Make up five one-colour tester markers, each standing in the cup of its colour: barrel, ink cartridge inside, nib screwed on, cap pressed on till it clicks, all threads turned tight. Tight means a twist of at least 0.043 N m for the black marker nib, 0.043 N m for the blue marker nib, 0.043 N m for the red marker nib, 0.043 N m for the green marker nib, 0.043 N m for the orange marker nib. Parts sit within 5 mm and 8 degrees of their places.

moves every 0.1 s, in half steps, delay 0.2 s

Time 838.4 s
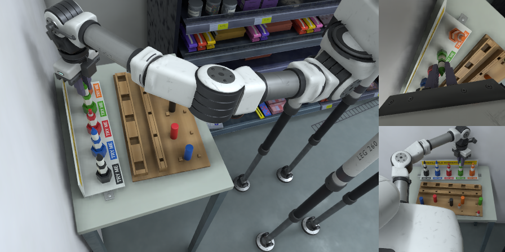C556 R444673387500600500553500585016e522614340

R500500500501606498500
R500500500501606498500
R500500500500606500500
R500500500500606500500
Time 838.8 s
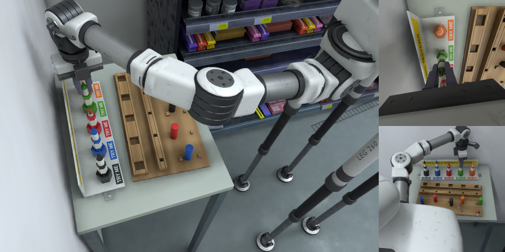C556 R444673387500600500596500528016e522616340

R500500500501606498500
R500500500501606498500
R500500500500606500500
R500500500500604500500
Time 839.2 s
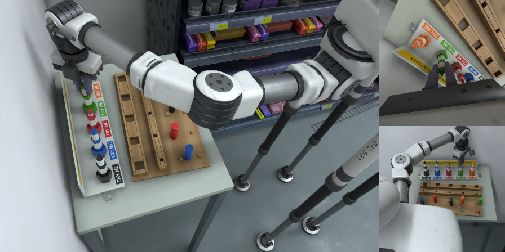C556 R444673387500600500588500453016e521618339

R500500500500604500500
R500500500500606500500
R500500500500606500500
R500500500500606500500
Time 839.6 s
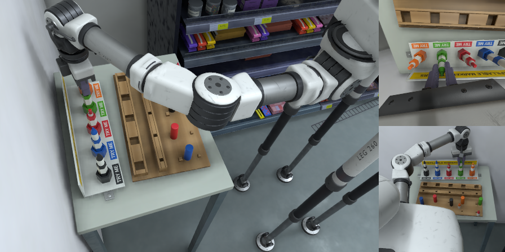C556 R444673387500600500531500405016e521620339

R500500500500598500510
R501500498500560500506
R500500500500512500500
R500500500497458500500
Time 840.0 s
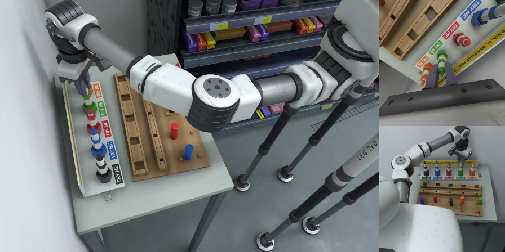C556 R445673388500600501461500408016e521621339

R500500500497418500500
R500500500500398500500
R500500500500394500500
R500500500500394500500
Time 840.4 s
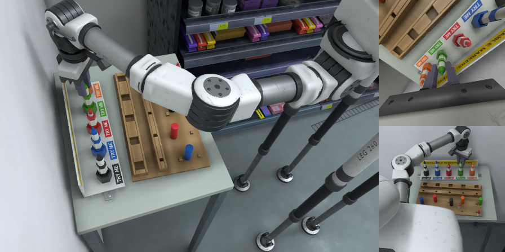C556 R445673388500600500497500400022e521620339

R500500500499394502500
R500500500499394502500
R500500500500394500500
R500500500500394500500
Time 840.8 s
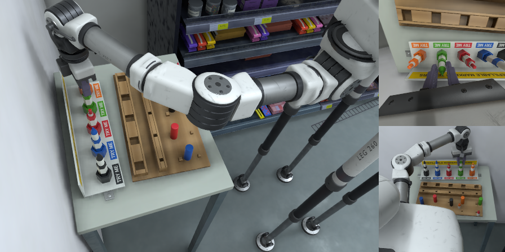C556 R445673387500600500567500426022e521618339

R500500500500394500500
R500500500499394502500
R500500500499394502500
R500500500500394500500
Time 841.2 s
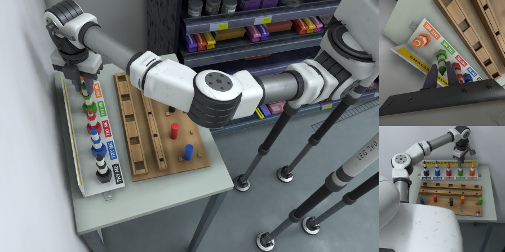C556 R445673387500600500600500494022e522617340

R500500500500394500500
R500500500500394500500
R500500500499402502500
R500500500499438502500
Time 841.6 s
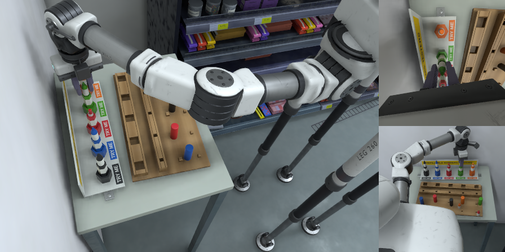C556 R444673387500600500576500565022e522615340

R500500500500476500500
hold
hold
R500500500500504500486
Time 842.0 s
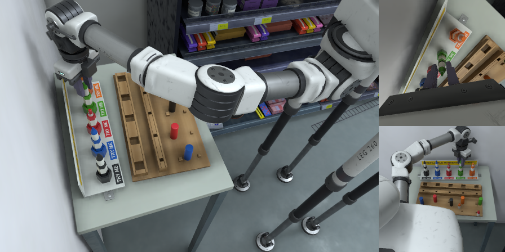C556 R444673387500600500546500589022e522614340

R500500500500514500500
R500500500500548500500
R500500500500582500500
R500500500500600500500
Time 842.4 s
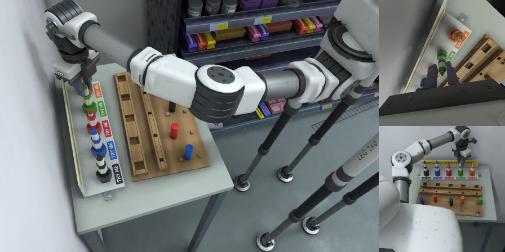C556 R444673387500600500553500585016e522615340

R500500500501606498500
R500500500501606498500
R500500500501606498500
R500500500500606500500
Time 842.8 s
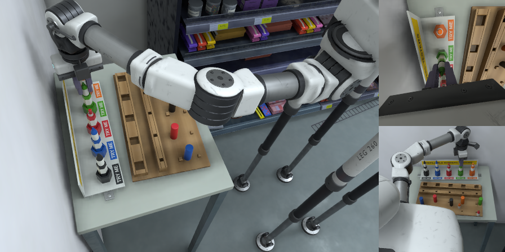C556 R444673387500600500596500528016e522617340

R500500500500606500500
R500500500500606500500
R500500500501606498500
R500500500501606498500
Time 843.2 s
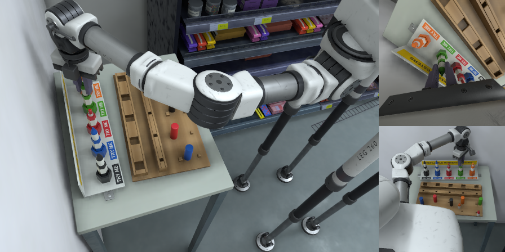C556 R444673387500600500588500453016e521618339

R500500500500606500500
R500500500500606500500
R500500500500606500500
R500500500500606500500
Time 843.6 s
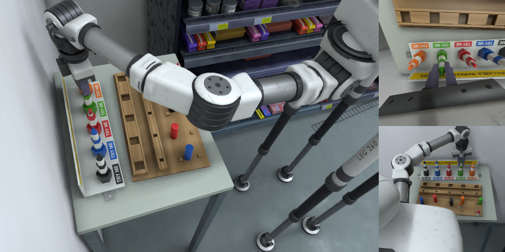C556 R444673387500600500531500405016e521620339

R500500500500598500510
R500500500500560500506
R500500500500512500500
R500500500500456500500
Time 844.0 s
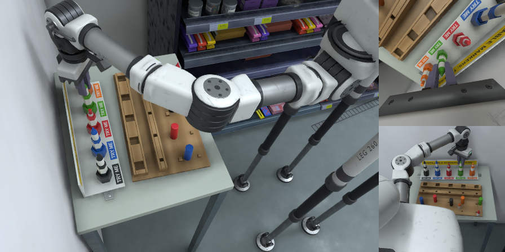C556 R444673388500600500461500408016e521621339

R500500500499416502500
R500500500497398500500
R500500500500394500500
R500500500500394500500
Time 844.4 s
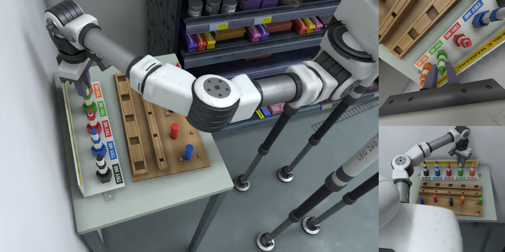C556 R445673388500600500497500400022e521620339

R500500500500394500500
R500500500500394500500
R500500500499394502500
R498500499499394502500
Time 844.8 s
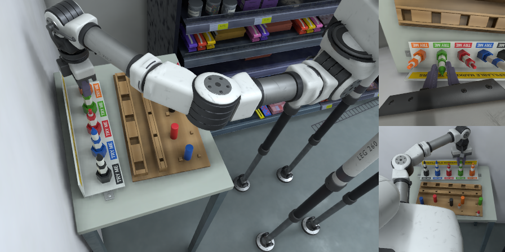C556 R445673388500600500567500426022e521618339

R500500500500394500500
R500500500500394500500
R500500500500396500500
R500500500499396502500
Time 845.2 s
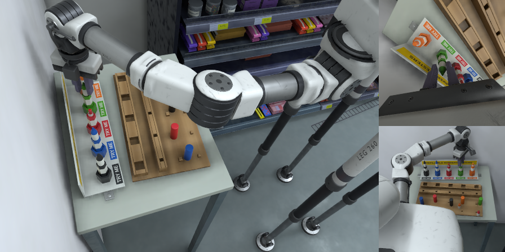C556 R444673387500600500600500494022e521617340

R500500500499394502500
R500500500500394500500
R500500500500402500500
R500500500500436500500
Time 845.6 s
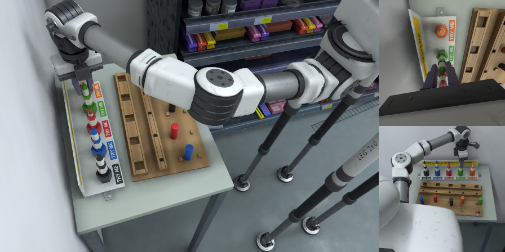C556 R444673387500600500576500565022e522615340

hold
hold
hold
R500500500500504500486
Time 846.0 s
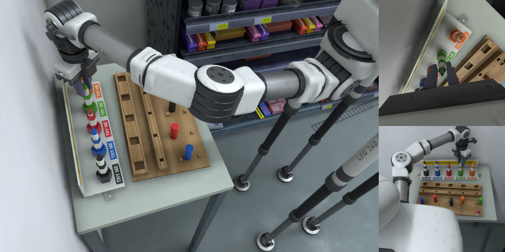C556 R444673387500600500547500589022e522614340

R500500500500512500500
R500500500500546500500
R500500500500584500500
R500500500500602500500
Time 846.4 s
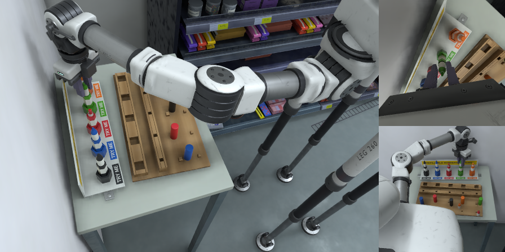C556 R444673387500600500553500585022e522615340

R500500500500604500500
R500500500501606498500
R500502500501606498500
R500502500500606500500
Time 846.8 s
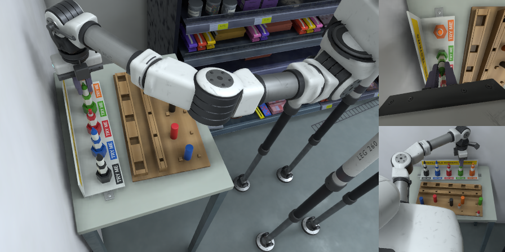C556 R444673388500600500596500528016e521617340

R500500500500606500500
R498500499500606500500
R498502499500606500500
R500502500500606500500
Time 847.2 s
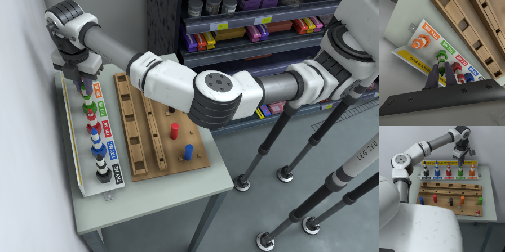C556 R444673388500600500588500453016e521618339

R500502500500606500500
R498500499500606500500
R498500499500606500500
R500502500500606500500
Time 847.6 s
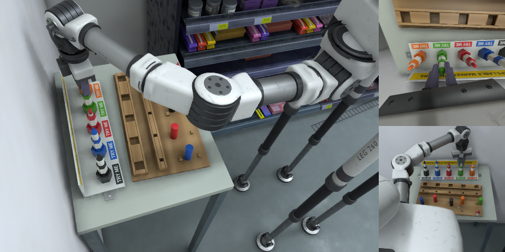C556 R445673388500600500531500405016e521620339

R500502500500598500510
R500500500500560500507
R500500500500512500500
R500500500499454502500
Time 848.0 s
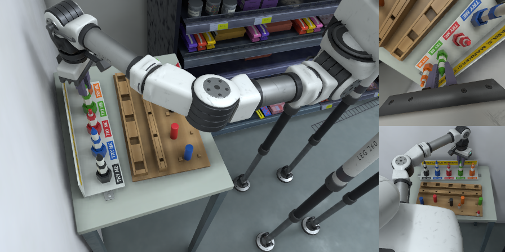C556 R445673387500600500461500408016e521621339

R500500500499408502500
R500500500499388502500
R498500499500386500500
R500500500500384500500
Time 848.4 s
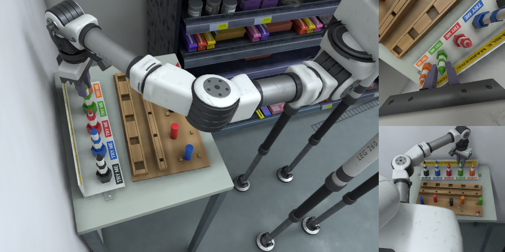C556 R445673388500600500501500400023e521620339

R500500500500384500500
R500500500499384502500
R500500500499386502500
R500500500500386500500
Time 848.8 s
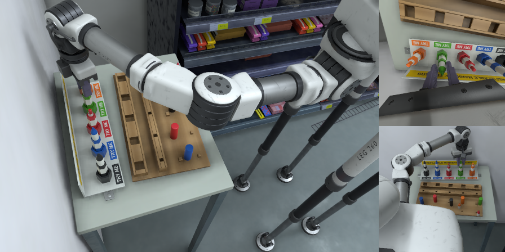C556 R444673387500600500575500433023e521618339

R500500500500392500486
R500500500500434500500
R500500500500486500500
R500500500500542500500
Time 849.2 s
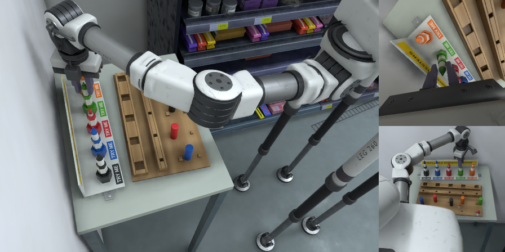C556 R444673387500600500600500505023e521617340

R500500500500582500500
R500500500500602500500
R500500500500606500500
R500500500501606498500
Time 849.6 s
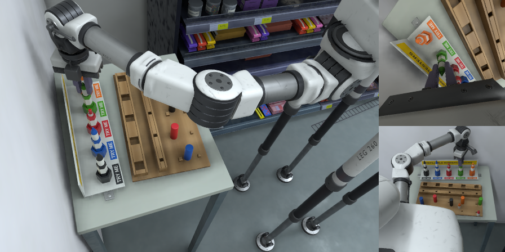C556 R444673387500600500595500469016e521618339

R500500500501606498500
R500500500500606500500
R499500502500600500500
R500500500500564500500
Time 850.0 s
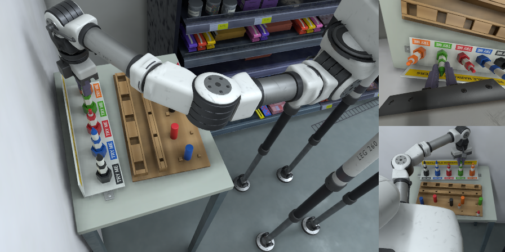C556 R444673387500600500547500412016e521619339

hold
R500500500500506500500
hold
hold
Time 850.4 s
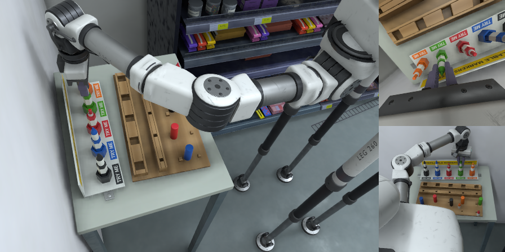C556 R444673387500600500511500401016e521620339

R500500500500500500512
hold
hold
hold
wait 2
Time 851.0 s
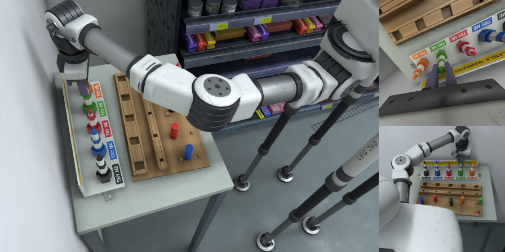C556 R444673387500600500511500401027e521620339

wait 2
R502488501500488500500
R506474502500476500500
R517464504500468500500
R526466508500464500500
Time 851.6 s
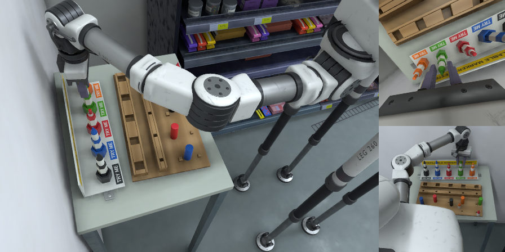C556 R445672388500600500516500401028e521618339

R535472510500462500500
R541478512500462500500
R544486514500460500500
R544492514500460500500
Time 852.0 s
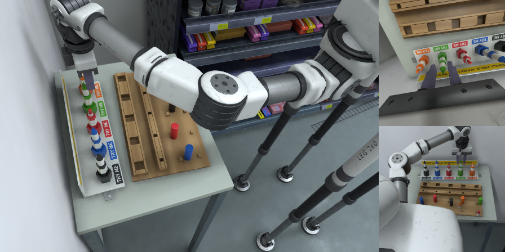C556 R451665389500600500541500409028e524614335

R545498512500462500500
R547500513501462498500
R547502513501460498500
R546504515500460500500
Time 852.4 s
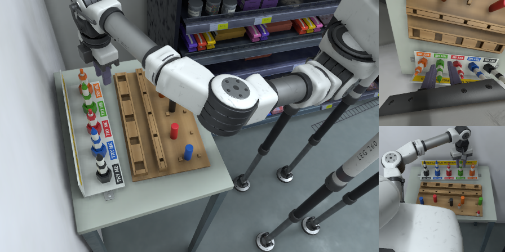C556 R460664392499600500565500424028e528612330

R544506514500462500500
R544508514500462500500
R545510512500460500500
R547510513500460500500
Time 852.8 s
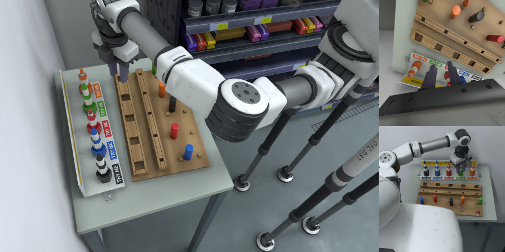C556 R470665395499600500584500446028e531610327

R545510512501462498500
R544512514501462498500
R544514514500462500500
R544514514500460500500
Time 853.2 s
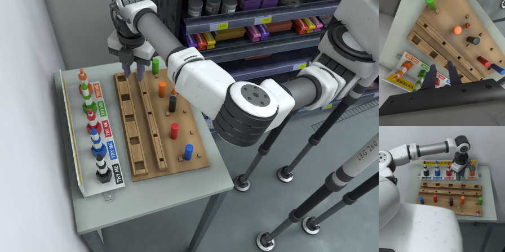C556 R480667397500600500596500472028e534608324

R542514513500460500500
R542514513500462500500
R542516513500462500500
R542518513500460500500
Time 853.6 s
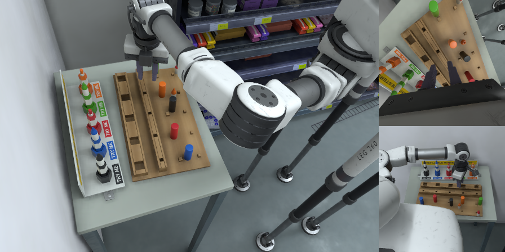C556 R489670400500600500600500500028e536605322

R542518513500460500500
R542520513500462500500
R541522512500462500500
R539524510500462500500e496522495
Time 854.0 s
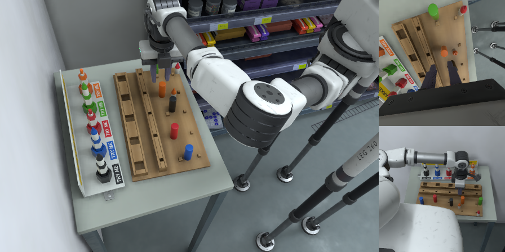C556 R498674403499600500596501529028e537603322

R532526510501466498500e493534493
R521528508501472498500
R512520504500484500500
R503510502
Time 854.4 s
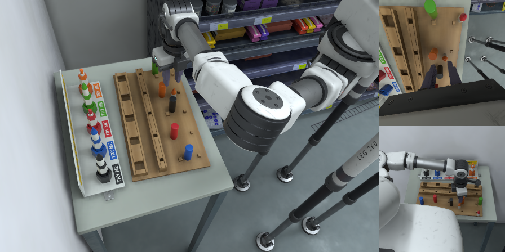C556 R506679405500600500585500552028e537607321

R500504500
hold
hold
hold
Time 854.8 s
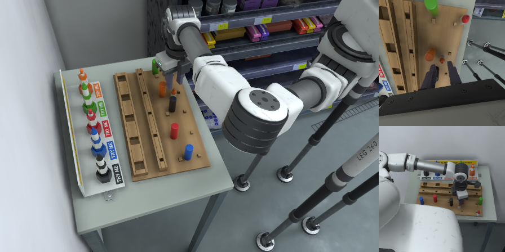C556 R506681405500600500583500556028e536607321

R500512500
R502524501
R502542501
R500552500
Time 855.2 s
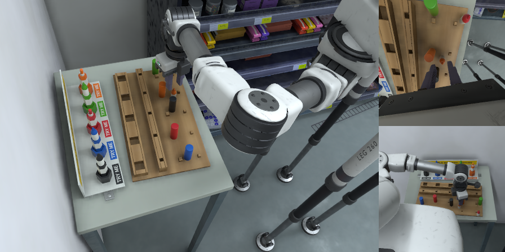C556 R507684405500600500583500556028e536609321

R500546500
R500532500500500500480
R500518500
hold
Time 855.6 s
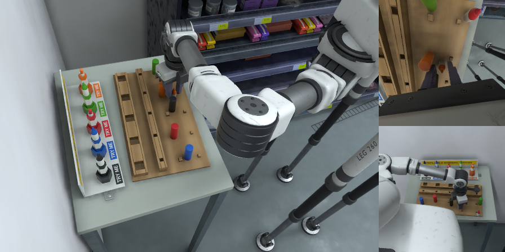C556 R507693405500600500583500556028e534613321

hold
hold
hold
hold
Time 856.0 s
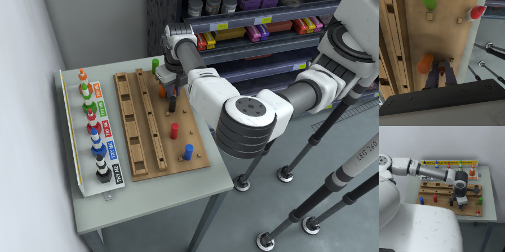C556 R507694405500600500583500556016e534613321

R500486500500498500500
R500466500500496500500
R496438499500492500500
R488418499500488500500
R474408499500486500500
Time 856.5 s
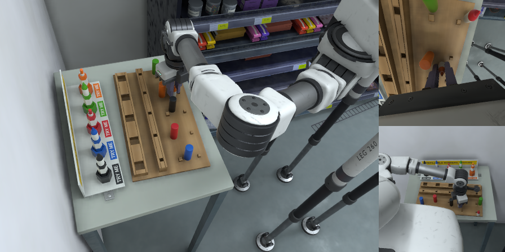C556 R506687405500600500581500558016e535610321

R461408500500484500500
R444416500500484500500e495476518
R428426501500484500500e478510521
R415442499500484500500e470516528
